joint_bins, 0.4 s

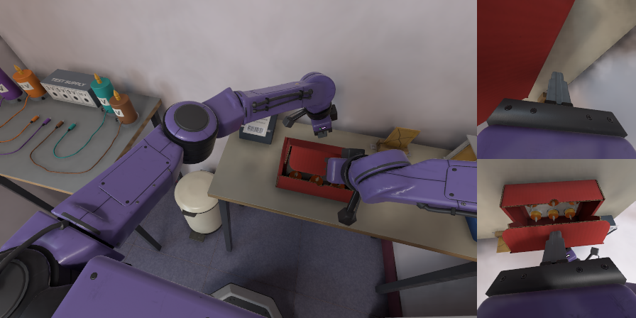R joints 138 38 44 133 -100 -57 105, 482 -110 163, 61 13 -78, -22 98 -1, 0. L joints 91 -6 75 39 -56 -66 -12, 669 -87 86, 26 -32 -91, 93 34 15, 0. Torso joints 691. Base. Camera 120 21 618, 56 18 -81, 30 -95 0

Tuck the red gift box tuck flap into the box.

128 128 128 128 127 128 128 0 121 128 135 132 115 132 131 0 128 128 128 128
